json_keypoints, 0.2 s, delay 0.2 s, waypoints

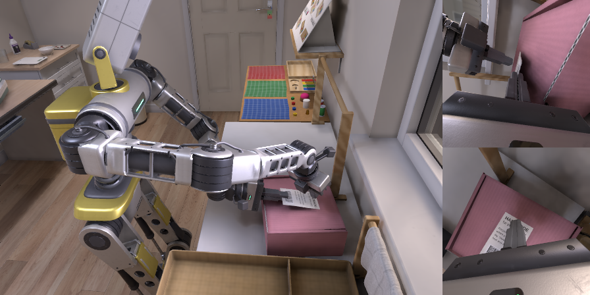R 614 -47 137, 30 29 -91, 69 -72 0, 0. L 523 -47 126, 98 2 -17, -17 -1 -98, 0. Base. Camera 418 -803 810, -9 83 -55, 100 6 -6
{"right": {"points": [578.0, -82.4, 245.9, 607.4, -40.2, 137.1, 621.3, -54.6, 137.1]}, "left": {"points": [404.5, -49.7, 147.2, 520.8, -47.3, 116.3, 524.4, -47.1, 136.5]}, "base": [0.0, 0.0, 0.000]}

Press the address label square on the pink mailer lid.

{"right": {"points": [577.1, -76.5, 237.7, 606.6, -33.6, 129.1, 621.4, -49.2, 129.1]}, "left": {"points": [403.4, -49.4, 146.5, 519.5, -47.4, 113.8, 523.8, -47.3, 138.4]}, "base": [0.3, 0.0, 0.000]}
